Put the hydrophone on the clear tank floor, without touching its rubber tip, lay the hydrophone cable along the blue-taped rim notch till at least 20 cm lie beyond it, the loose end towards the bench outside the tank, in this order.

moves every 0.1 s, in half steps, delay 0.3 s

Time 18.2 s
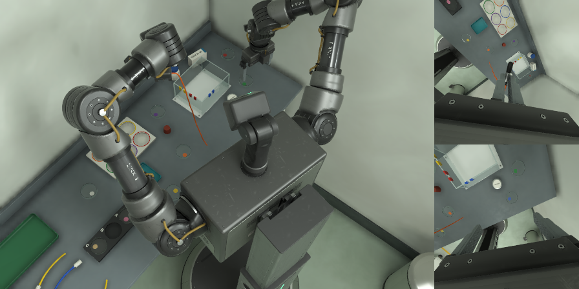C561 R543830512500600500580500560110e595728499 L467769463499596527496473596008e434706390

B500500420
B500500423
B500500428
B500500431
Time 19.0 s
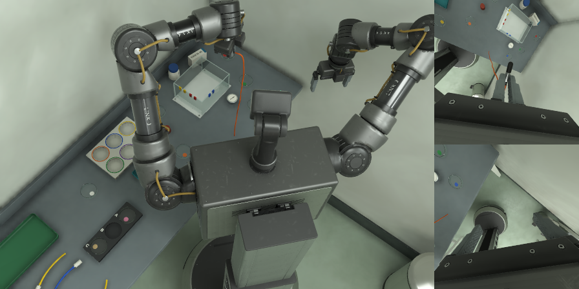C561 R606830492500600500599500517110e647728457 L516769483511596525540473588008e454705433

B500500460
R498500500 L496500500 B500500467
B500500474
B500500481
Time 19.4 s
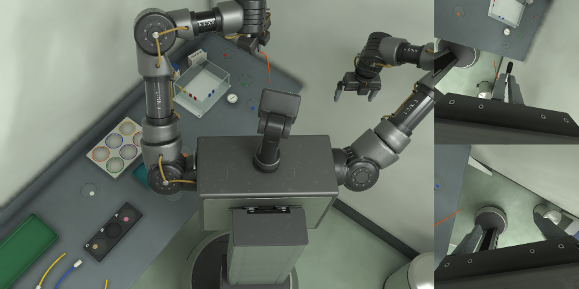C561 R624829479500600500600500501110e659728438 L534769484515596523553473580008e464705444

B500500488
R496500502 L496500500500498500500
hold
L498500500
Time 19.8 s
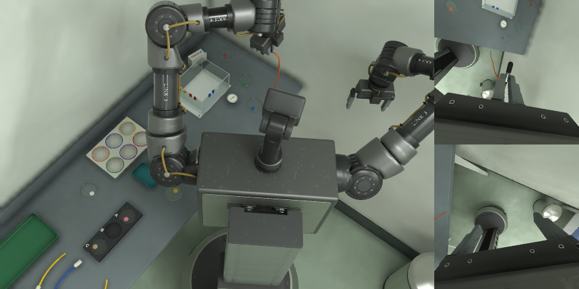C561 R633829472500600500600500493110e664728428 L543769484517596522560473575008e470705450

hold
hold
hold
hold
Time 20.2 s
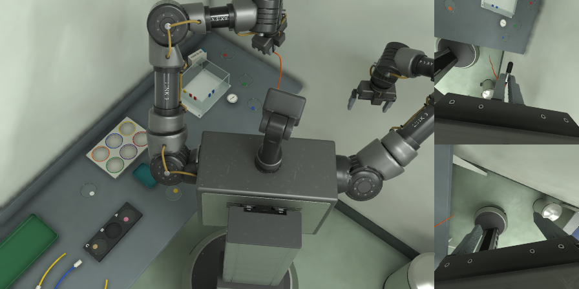C561 R633829471500600500600500492110e664728427 L543769484517596522560473575008e471705450

hold
hold
hold
hold
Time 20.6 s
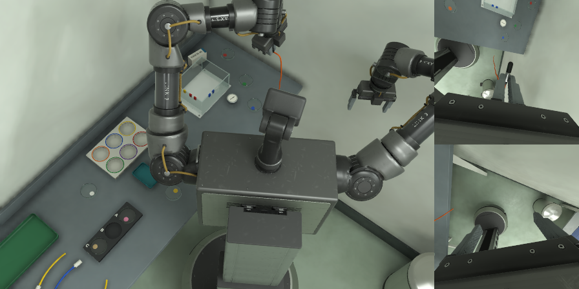C561 R633830471500600500600500492110e664728427 L544769484517596522560473575008e471705450

hold
hold
hold
hold
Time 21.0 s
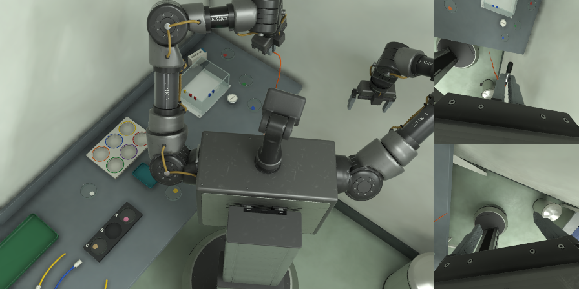C561 R633829471500600500600500492110e664728427 L543769484517596522560473575008e471705450

hold
hold
hold
hold
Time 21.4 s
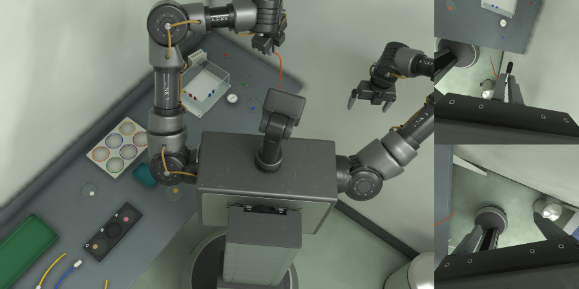C561 R633829471500600500600500492110e664728427 L543769484517596522560473575008e471705450

hold
hold
hold
hold
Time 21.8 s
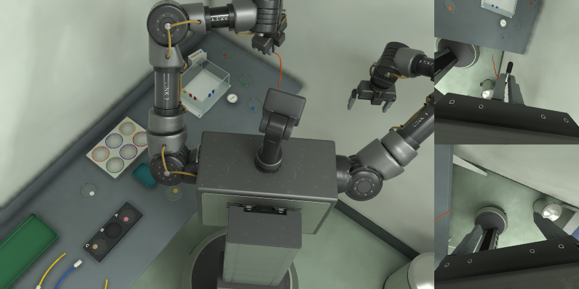C561 R633830471500600500600500492110e664728427 L543769484517596522560473575008e471705450

hold
hold
hold
hold
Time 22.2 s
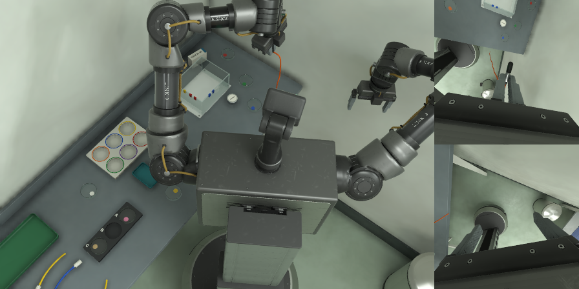C561 R633829471500600500600500492110e664728427 L543769484517596522560473575008e471705450

hold
hold
hold
hold
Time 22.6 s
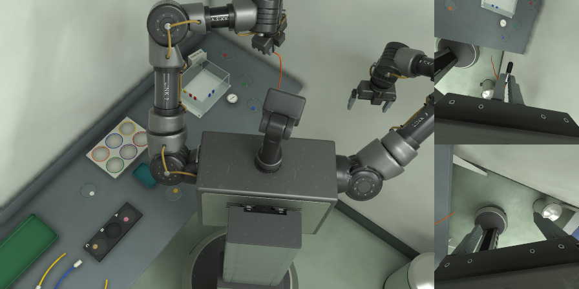C561 R633829471500600500600500492110e664728427 L543769484517596522560473575008e471705450

hold
hold
hold
hold
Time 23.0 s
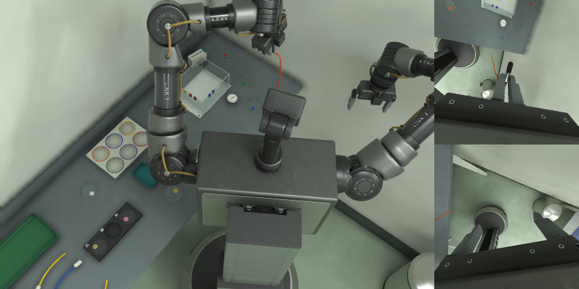C561 R633829471500600500600500492110e664728427 L543769484517596522560473575008e471705450

hold
hold
hold
hold
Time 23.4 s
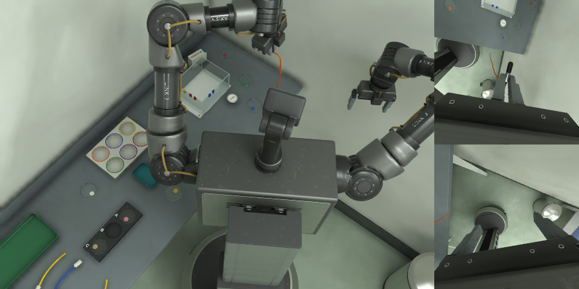C561 R633829471500600500600500492110e664728427 L543769484517596522560473575008e471705450

hold
hold
L494508505
L487518511
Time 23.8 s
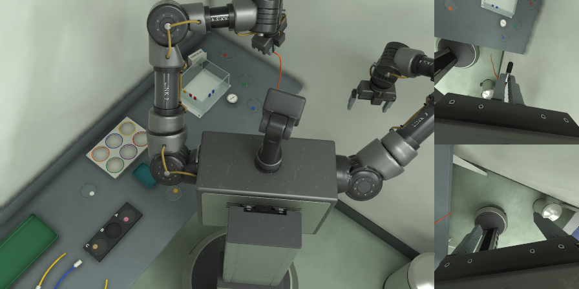C561 R633829471500600500600500492110e664728427 L543769484517596522560473575008e471705450

L474534523502498500500
L465548532502498502500
L453566544502498502500
L447576552502498504500
L442584555500498504500
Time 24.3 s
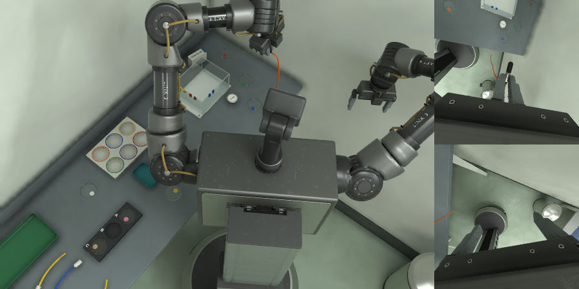C561 R633829471500600500600500492110e664728427 L541773486516596522559472576008e469707453

L442584555499498506500
L442584555497498506500
L440584555495496507500
L442584553495498507500
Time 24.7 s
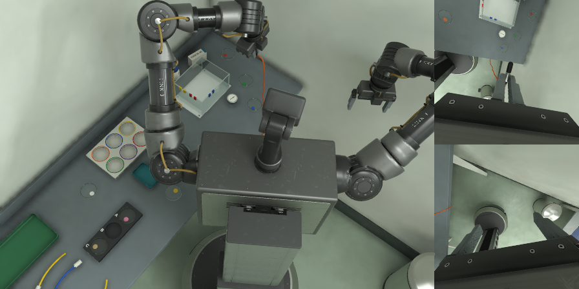C561 R633829471500600500600500492110e664728427 L531787496514596523559473576008e462715461

L442584553493498507500
L443584549491498507500
L447580544491498507500e495544527
L446580542491500507500
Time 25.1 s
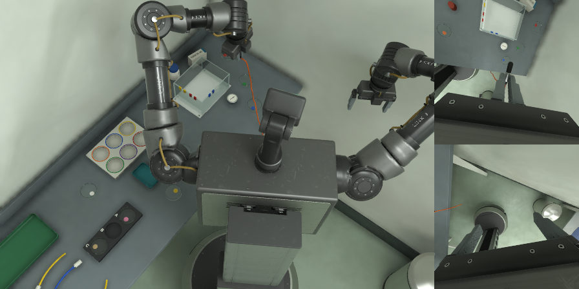C561 R633829471500600500600500492110e664728427 L520804507509598520559478578008e457725469

L448578538489500505500
L448580536487500506500
L448578538488500503500
L450578538490500503500
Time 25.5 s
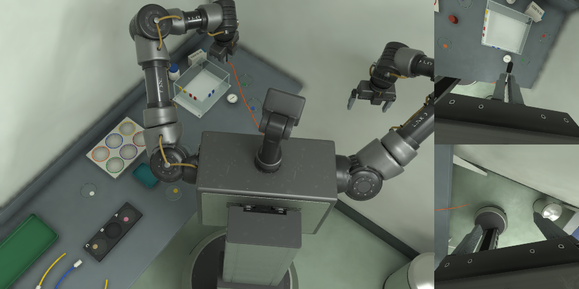C561 R633830471500600500600500492110e664728427 L508821517504599513559487580008e456735475

L450578538490498503500
L450578538492498503500
L452576538
L457566533498500500500
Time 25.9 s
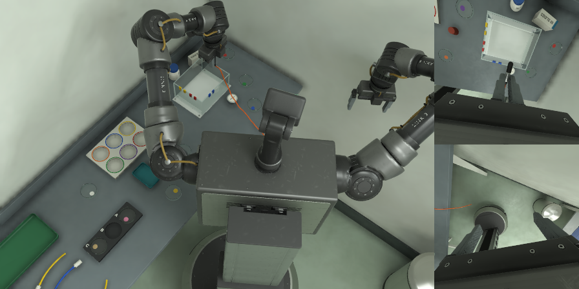C561 R633830471500600500600500492110e664728427 L498837525502600504559496580008e455746480

L465556528
L476538521
L485524512
L492510505
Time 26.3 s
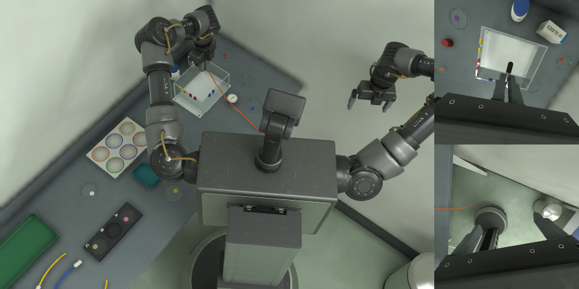C561 R633830471500600500600500492110e664728427 L489853532500600500558500581008e456758484

hold
L500500500
hold
hold
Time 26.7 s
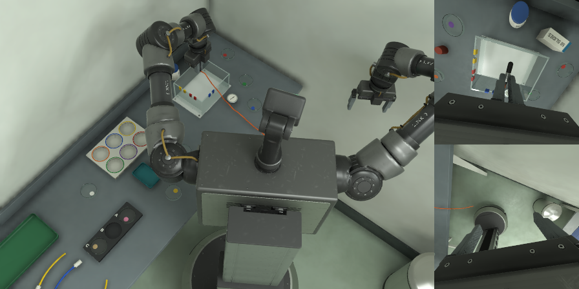C561 R633830471500600500600500492110e664728427 L485859536500600500559500581008e457763485

hold
hold
hold
hold
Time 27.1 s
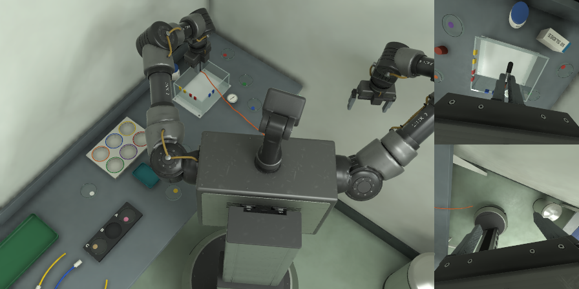C561 R633829471500600500600500492110e664728427 L485859536500600500559500581008e457763485

hold
hold
hold
hold
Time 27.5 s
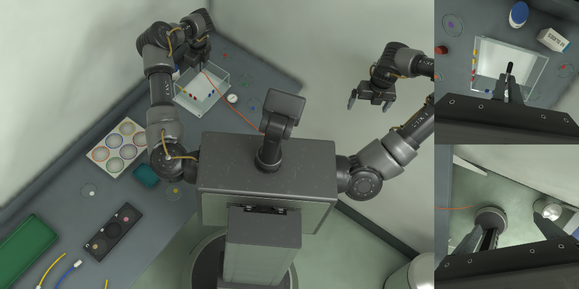C561 R633829471500600500600500492110e664728427 L485859536500600500559500581008e457763485

L500508500500502502500
L500518502
L500538502500504500500
L498554504500504500500
L498568502500504500500
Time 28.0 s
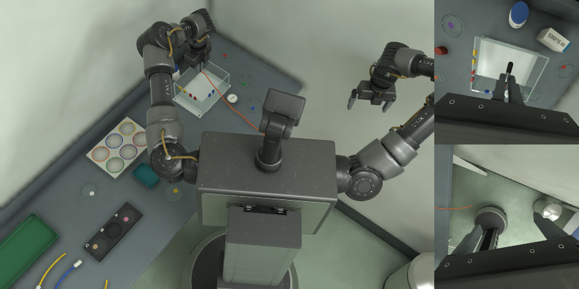C561 R633829471500600500600500492110e664728427 L485860536500600500559500581008e457763486

L498572502
L500576500
L500576500
L500570500
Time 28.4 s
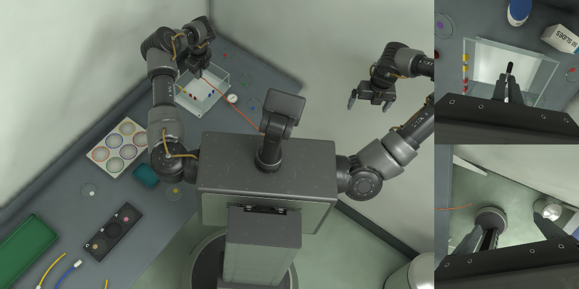C561 R633829471500600500600500492110e664728427 L485871536500600499561501579008e459770487

L498562500
L498548500
L500536498
L500522500
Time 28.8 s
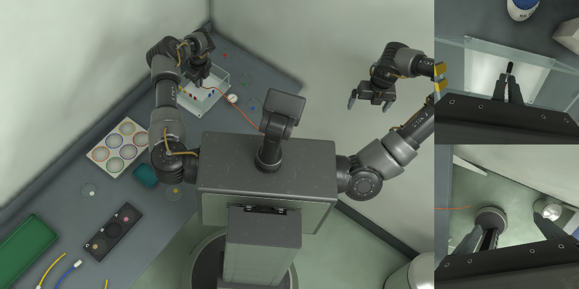C561 R633829471500600500600500492110e664728427 L485886536500600499561501579008e462781488

L500512500
L500504500
hold
hold
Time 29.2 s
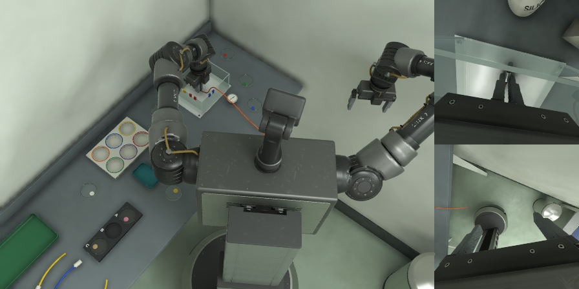C561 R633829471500600500600500492110e664728427 L485892536500600500561500579008e464787488

hold
hold
L500500500500500500534
hold
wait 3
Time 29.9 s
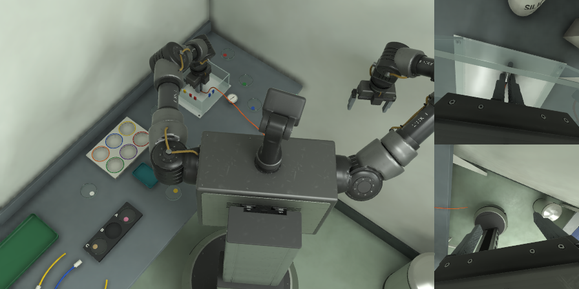C561 R633829471500600500600500492110e664728427 L485893536500600500561500579013e464788488

hold
L500496500
L500490500
L500476498
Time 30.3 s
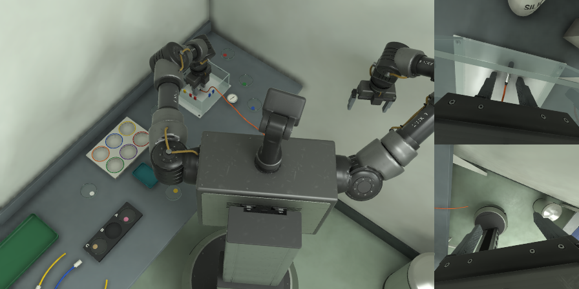C561 R633829471500600500600500492110e664728427 L485893536500600500561500579042e464788488

L500458498
L502438498
L506422495
L509412491
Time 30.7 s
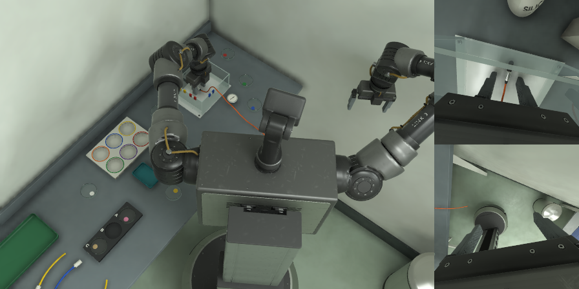C561 R633830471500600500600500492110e664728427 L485891536500600500561500579042e463786488

L513408489
L522416481500502500488
L533430472
L544448463
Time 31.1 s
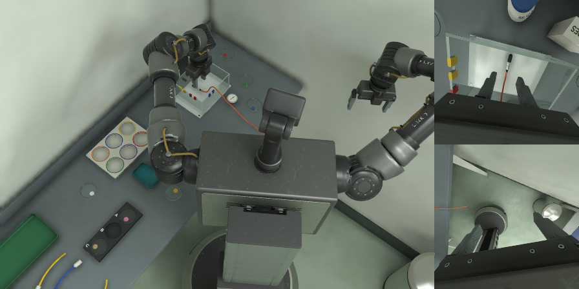C561 R633830471500600500600500492110e664728427 L486876535500600500561500579042e460774488

L550464458
L544478463
L531486474
L519490486
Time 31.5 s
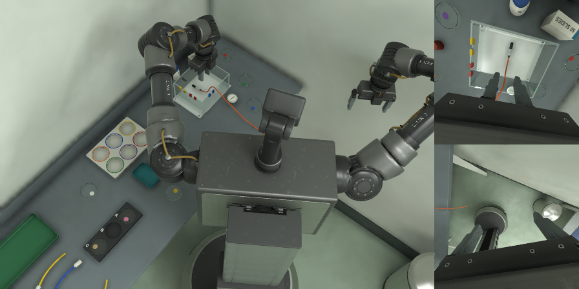C561 R633829471500600500600500492110e664728427 L492862530500600501562500579030e458763486

hold
hold
hold
hold
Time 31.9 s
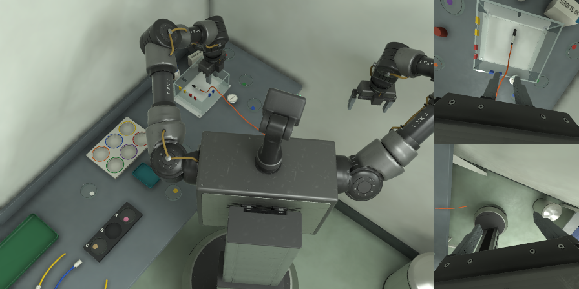C561 R633830471500600500600500492110e664728427 L499858524500600500562500579030e459760485

hold
L500510500500504500494
L498520500500508500500
L496536502500512500500
L496544502500512498500
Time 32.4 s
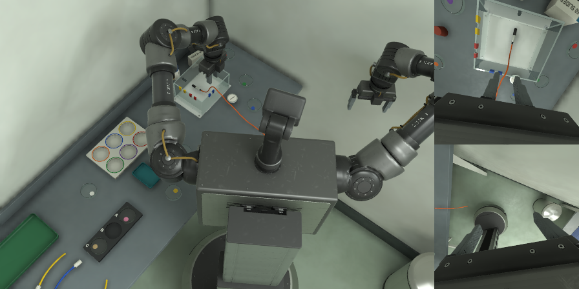C561 R633829471500600500600500492110e664728427 L499858524500600500562500578030e460760485

L498550502500510498500
L498550500500506500500
L500548500
L500540500
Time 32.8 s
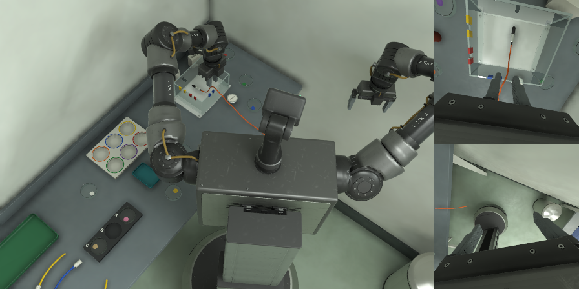C561 R633830471500600500600500492110e664728427 L499866524500600500568500573024e460764486

L500530500
L500518500
L500510500
hold
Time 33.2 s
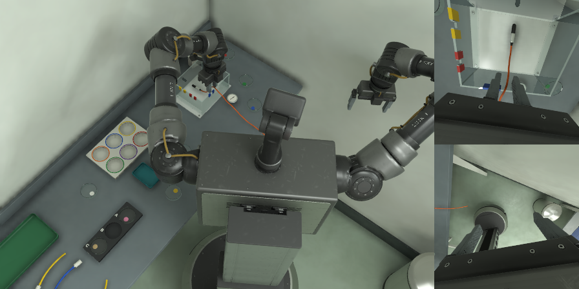C561 R633830471500600500600500492110e664728427 L499875525500600500569500572024e462770487

hold
L500498500500502500476
hold
hold
hold
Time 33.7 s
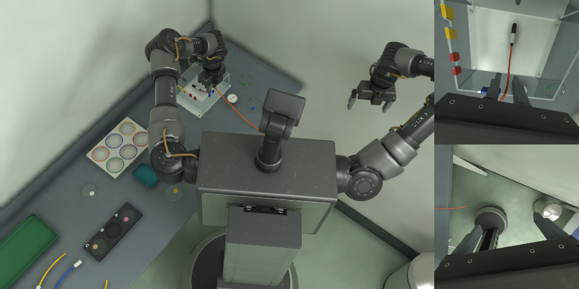C561 R633829471500600500600500492110e664728427 L498877525500600500569500572024e462772488

hold
hold
hold
hold
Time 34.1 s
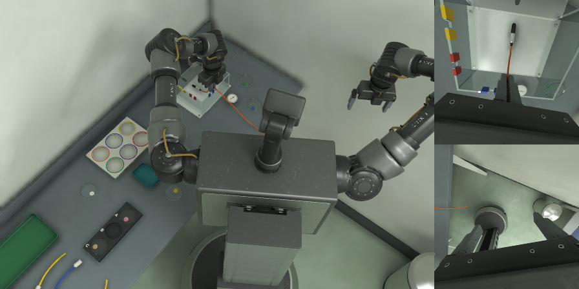C561 R633829471500600500600500492110e664728427 L498876525500600500570500572003e462772488

hold
L500496498
L498494496500498500500
L491490493500496500500
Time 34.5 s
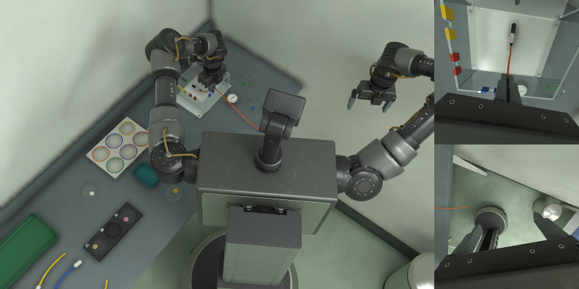C561 R633830471500600500600500492110e664728427 L498876525500600500570500572003e462772488

L487490487500494500500
L482492484500490500500
L478496480500490500500
L480498484500492500500
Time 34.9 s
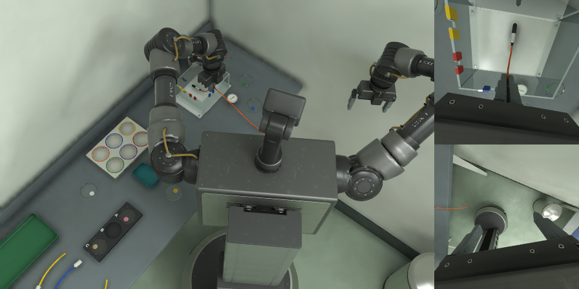C561 R633830471500600500600500492110e664728427 L498875524500600500569500573003e461771487

L487498487500494500500
hold
hold
hold
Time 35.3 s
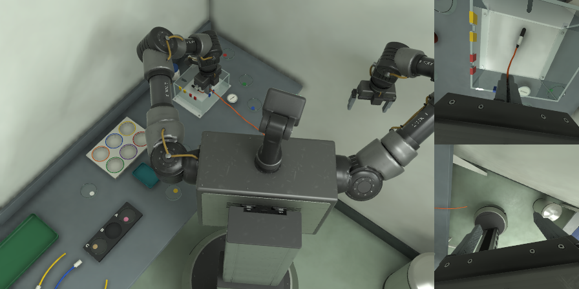C561 R633829471500600500600500492110e664728427 L494874521500600500564500577003e455770486

hold
hold
hold
hold
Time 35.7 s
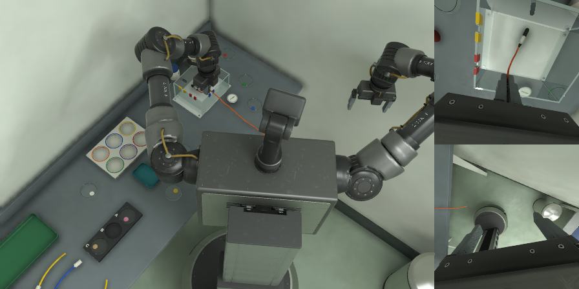C561 R633830471500600500600500492110e664728427 L493874520500600500563500578003e455770486

L498500500
hold
hold
hold
hold
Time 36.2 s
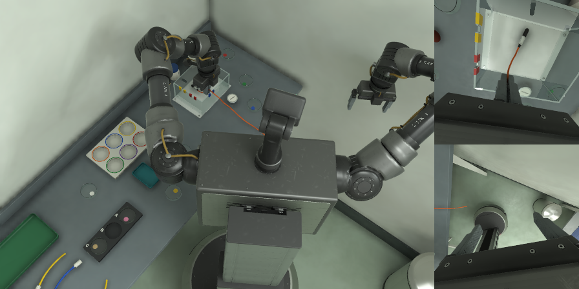C561 R633830471500600500600500492110e664728427 L493874520500600500563500577003e455770486

hold
hold
hold
hold
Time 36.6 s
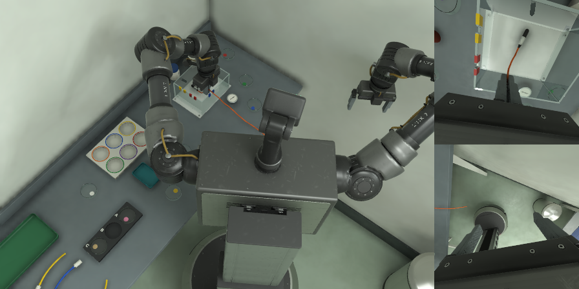C561 R633829471500600500600500492110e664728427 L493874520500600500563500577003e454770486

hold
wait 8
L500504500
L500510502
L500518502
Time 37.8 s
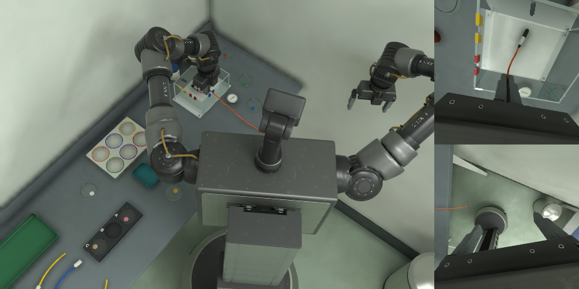C561 R633829471500600500600500492110e664728427 L493874520500600500563500577003e454770486

L500524502
L496524502
L491520507
L489514507
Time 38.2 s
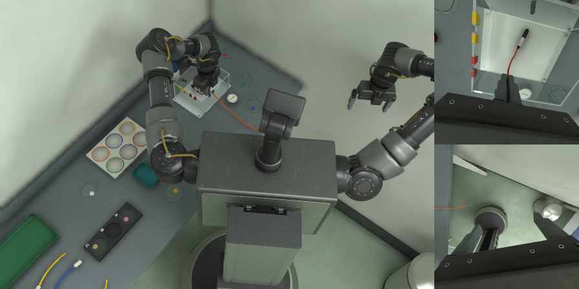C561 R633829471500600500600500492110e664728427 L493877521500600500563500577003e455771487

L491510507500500498500
L494504505
hold
hold
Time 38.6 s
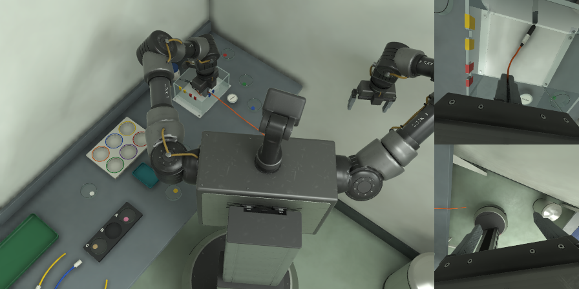C561 R633829471500600500600500492110e664728427 L492880522500600500563500577003e455774487

hold
hold
hold
L500500500500500500531
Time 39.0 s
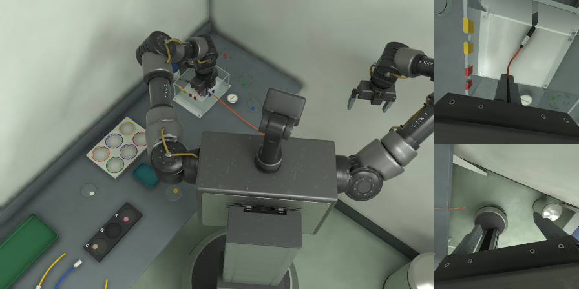C561 R633829471500600500600500492110e664728427 L491881522501600500563500578003e455775487

hold
hold
hold
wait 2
L498496500
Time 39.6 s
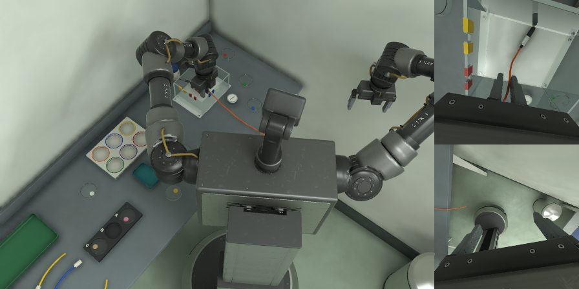C561 R633829471500600500600500492110e664728427 L491881522501600500563500578023e455775487

L498490500
L498474500
L498456500
L498440502
